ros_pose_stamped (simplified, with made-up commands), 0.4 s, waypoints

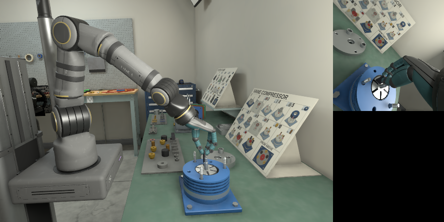R 481 -80 129, 3 0 -100, 100 0 3, 0, tips 13 33 104, 20 45 105, 5 45 105. Base. Camera 363 -629 368, 2 98 -20, 100 -2 -4
pose: {position: {x: 0.4808, y: -0.0801, z: 0.1289}, orientation: {x: 0.706, y: 0.708, z: 0.012, w: 0.011}}
gripper: {position: 0.0003}
thumb: {thumb_x: 0.0127, thumb_y: 0.0326, thumb_z: 0.1044}
index: {index_x: 0.0197, index_y: 0.0455, index_z: 0.1054}
middle: {middle_x: 0.0054, middle_y: 0.0454, middle_z: 0.1050}
base: {forward: 0.0000, left: 0.0000, turn_left: 0.000}

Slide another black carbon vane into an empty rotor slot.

pose: {position: {x: 0.4819, y: -0.0792, z: 0.1162}, orientation: {x: 0.706, y: 0.708, z: 0.011, w: 0.006}}
gripper: {position: 0.0000}
thumb: {thumb_x: 0.0137, thumb_y: 0.0393, thumb_z: 0.1026}
index: {index_x: 0.0192, index_y: 0.0427, index_z: 0.1046}
middle: {middle_x: 0.0051, middle_y: 0.0424, middle_z: 0.1035}
base: {forward: 0.0000, left: 0.0001, turn_left: 0.000}
